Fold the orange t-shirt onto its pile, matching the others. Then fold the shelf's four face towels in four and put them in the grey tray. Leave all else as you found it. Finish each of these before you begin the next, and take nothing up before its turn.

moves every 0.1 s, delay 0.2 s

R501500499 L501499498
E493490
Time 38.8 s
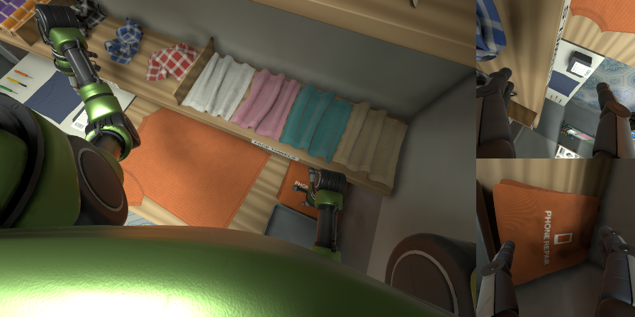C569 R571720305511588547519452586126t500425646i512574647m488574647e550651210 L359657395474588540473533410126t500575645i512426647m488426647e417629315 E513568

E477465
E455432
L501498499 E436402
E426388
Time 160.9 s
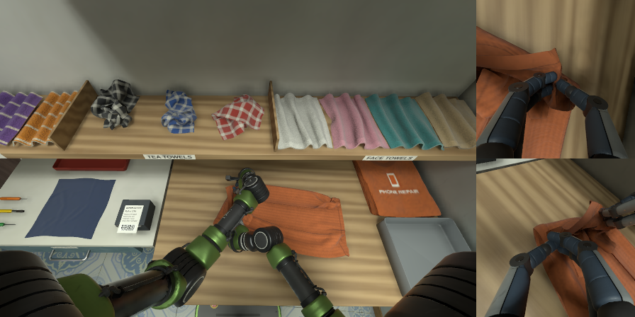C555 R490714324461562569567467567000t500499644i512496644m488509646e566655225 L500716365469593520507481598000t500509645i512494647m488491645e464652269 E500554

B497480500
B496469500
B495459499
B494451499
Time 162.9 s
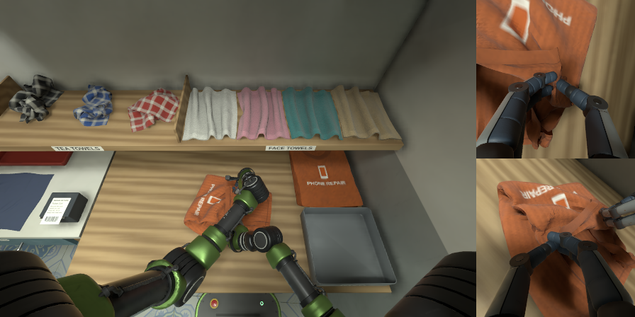C554 R487714325460561568566467568000t500499644i512496644m488509646e564655227 L497716366468593520507481598000t500509645i512494647m488491645e462652270 E500554

hold
L501499499
hold
hold
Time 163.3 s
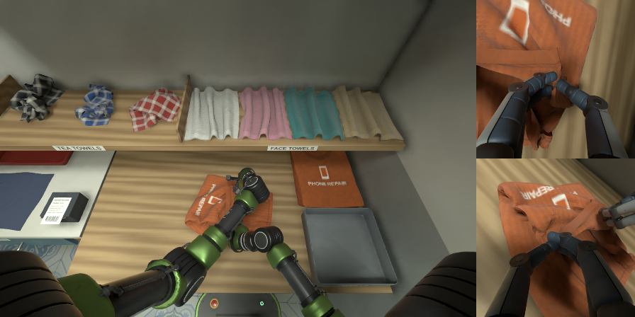C554 R491714330461562568566467568000t500499644i512496644m488509646e568654232 L501715371468593520507481598000t500509645i512494647m488491645e465651275 E500554

hold
B499495500
B498483500
B497469500
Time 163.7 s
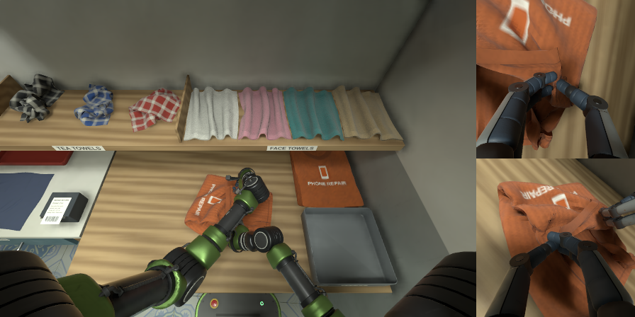C554 R489714325461562568566467568000t500499644i512496644m488509646e566655226 L499716366469593520507481598000t500509645i512494647m488491645e464651270 E500554

B496460500
B495462500
B496473500
hold
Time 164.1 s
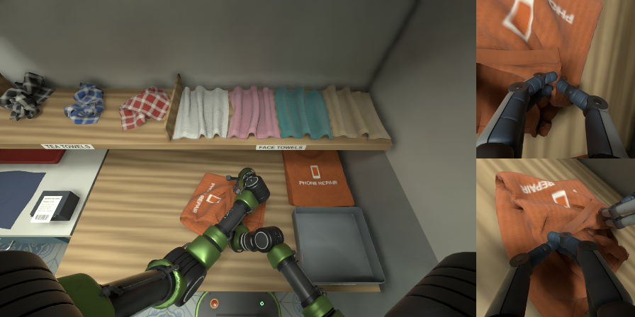C554 R495712327461562569566467567000t500499644i512496644m488509646e570652228 L505714368469593520507481598000t500509645i512494647m488491645e468649273 E500554

hold
hold
hold
hold
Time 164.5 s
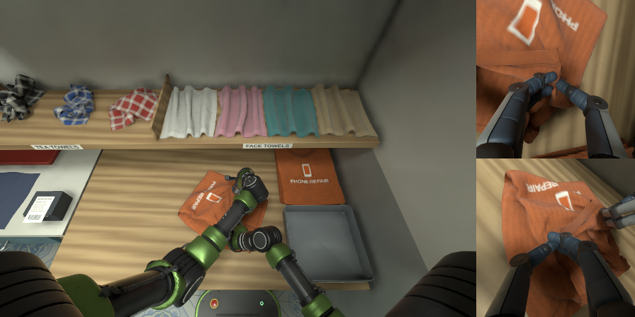C555 R482716324462562569567467567000t500499644i512496644m488509646e558657225 L492718365469593520508481598000t500509645i512494647m488491645e456654269 E500554

hold
hold
hold
hold
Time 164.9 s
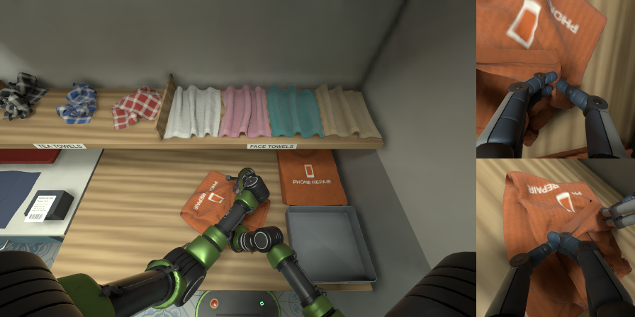C554 R491713324461561568566467567000t500499644i512496644m488509646e567653225 L500714365468593520507481598000t500509645i512494647m488491645e464650269 E500554

hold
hold
hold
hold
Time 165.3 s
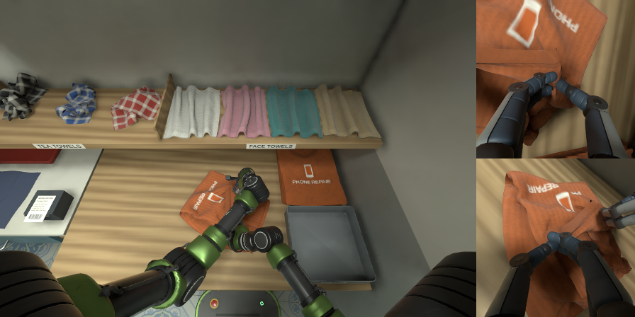C555 R491715324461562568566467567000t500499644i512496644m488509646e568656225 L500717365469593520507481598000t500509645i512494647m488491645e466653269 E500554

hold
hold
R502498499500499502500 L499499499499500501500
R505497499500499505500 L499499500499499502500
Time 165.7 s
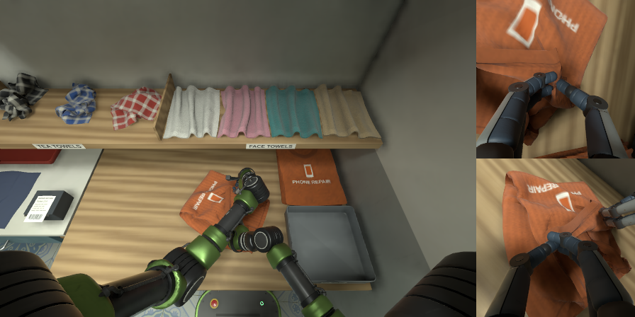C555 R491715323461561568566467567000t500499644i512496644m488509646e568656225 L501717365468593520507481598000t500509645i512494647m488491645e465653269 E500554

R510495498499498509500 L500499500498499504500
R514494498499497512500 L501499500497498506500
R517494497499495515500 L501499500496498508500
R519494497499494518500 L501498500495497509500
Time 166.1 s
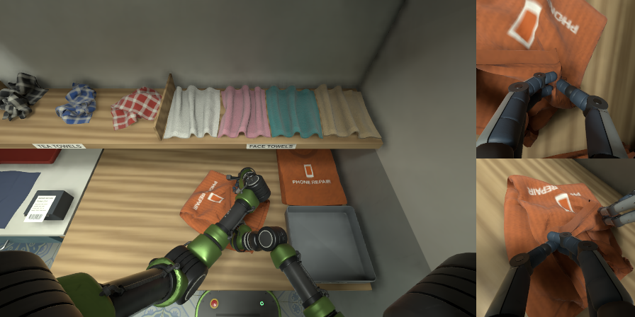C555 R494714323455559567567473569000t500499644i512496644m488509646e567656222 L501717365465592518506483598000t500509645i512494647m488491645e467652270 E500554

R519495498501491519500 L500498500495498508500
R518496499504490519500 L500497500495498507500
R516497499506488519500 L500497499496499507500
R515498498507488518500 L500497499496499506500
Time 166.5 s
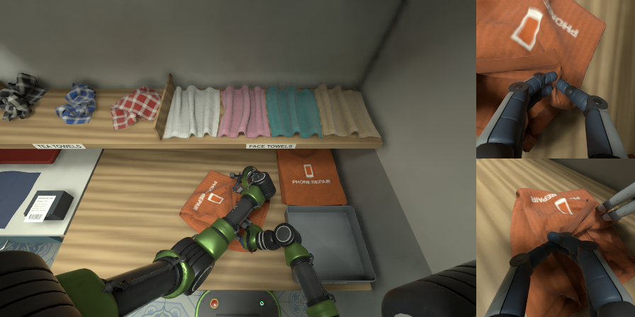C555 R499713323438548562565486575000t500499644i512496644m488509646e561656221 L501717365456589512505489599000t500509645i512494647m488491645e471649275 E500554

R512498499507489517500 L500498499496499506500
R510499499506490514500 L500498500497499505500
R507499499505492511500 L500498499498499504500
R505499499503494508500 L500498499498499503500
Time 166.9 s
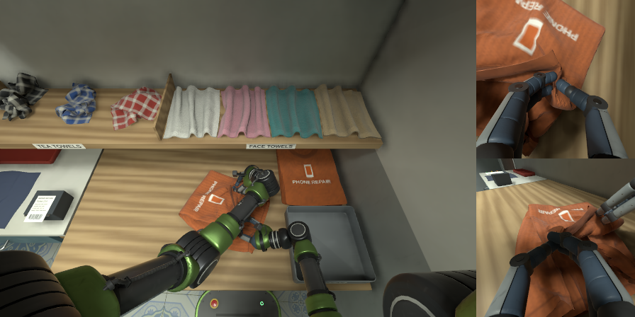C555 R503712322423531556557492582000t500499644i512496644m488509646e557657227 L501716365450586508505494600000t500509644i512494647m488491645e475647278 E500554

R502499499502497505500
hold
L499499499500500500500
hold
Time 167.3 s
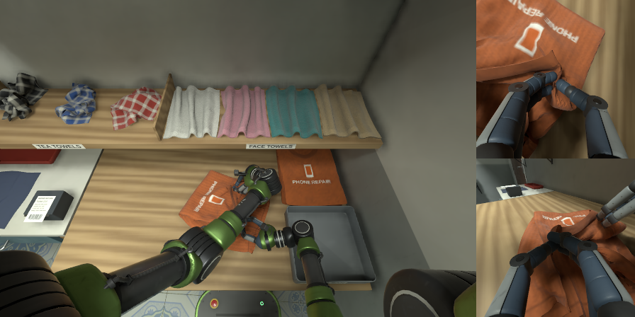C555 R504712322419523553554494584000t500499644i512496644m488510646e556658230 L501716365448585506504495600000t500509644i512494647m488491645e476646279 E500554

hold
R500500499
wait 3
R499499499
hold
Re500506498 Le499508499
Re500512495 L500498499e498514498
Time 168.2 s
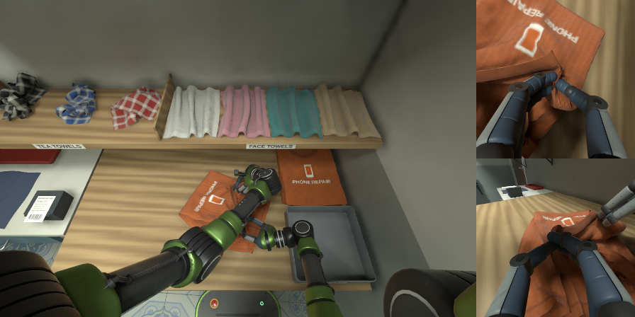C555 R504712322419523553553494584000t500499644i512496644m488510646e556658231 L501716365448585506504495600000t500509644i512494647m488491645e476646280 E500554

Re500517493 Le497521497
R500498499e500520492 Le497524496
Re499523491 L499499499e497527497
Re500524491 Le497528497
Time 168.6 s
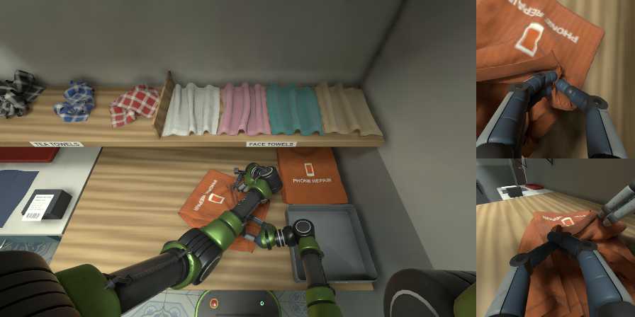C555 R503709321419523554554494584000t500499644i512496644m488510646e554657228 L500713364448585506504495600000t500509644i512494647m488491645e474646278 E500554

Re500524492 Le498527498
R499499499e500523493 Le499525499
Re500520495 Le499522499
R499500499e500517496 L499500499e500518500
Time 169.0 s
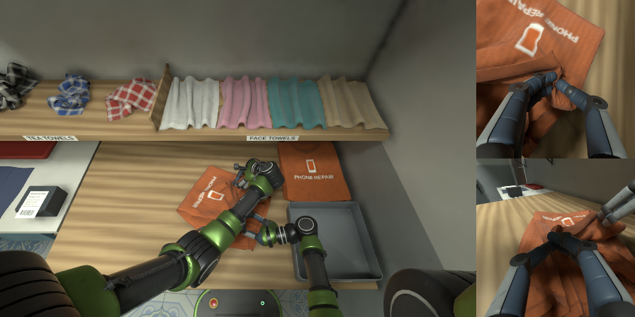C554 R503699323418523553553494585000t500499644i512496644m488510646e555657226 L499703366448585506503495600000t500509644i512494647m488491645e473647278 E500554

Re500512498 Le500512500
hold
hold
hold
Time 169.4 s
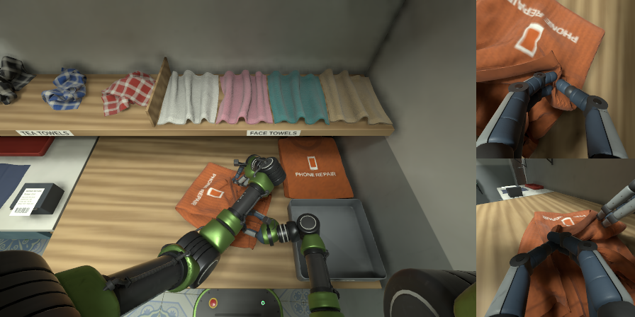C554 R500694322418523553553494585000t500499644i512496644m488510646e552655224 L496698365448585506503495600000t500509644i512494647m488491645e470646277 E500554

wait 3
R499499498500502500500 L500500499
R499499497501504499500 L501499499500499500500
R499499496501507498500 L502499498500498501500
R499500495502510498500 L503499497500497501500
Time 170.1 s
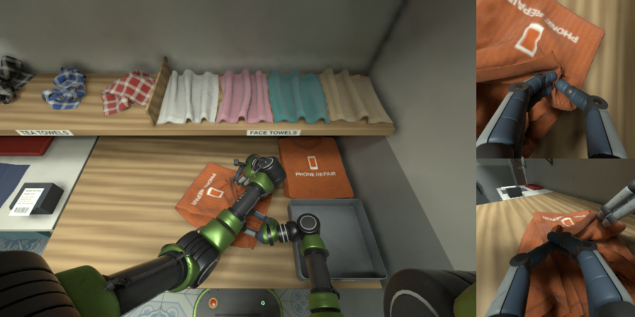C555 R503693319420523555555494583000t500499644i512496644m488510646e553655220 L499698362448585506504495600000t500509644i512494647m488491645e472647275 E500554

R499499494502513497500 L505498497500496502500
R499500492502516496500 L506498497499496502500
R499499492503518496500 L507498496499495502500
R500499492503519496500 L508498495499495502500
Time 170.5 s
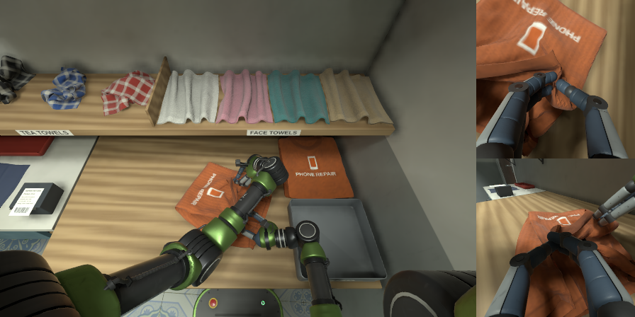C555 R503693318428525565565490575000t500499644i512496644m488510646e554653212 L501697362446584504501496600000t500509644i512494647m488491645e474645276 E500554

R500499492503518496500 L509497494499497504500
R500499492502517497500 L511497494499500507500
R500500492502515498500 L512497493498503511500
R500500491501514499500 L513497492498505514500
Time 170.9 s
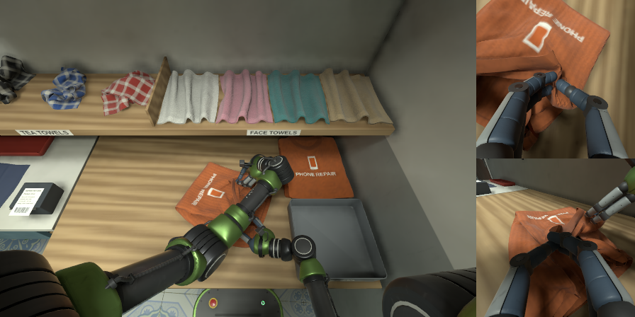C555 R503693316444525579578485561000t500499644i512496644m488510646e560649202 L503697360443582501497497600000t500509644i512494647m488491645e478643279 E500554

R500501491501513499500 L514497491497507516500
R500502492501512499500 L514496491498508517500
R500501493501511500500 L514496491498509517500
R500501493501509500500 L513497492499509517500
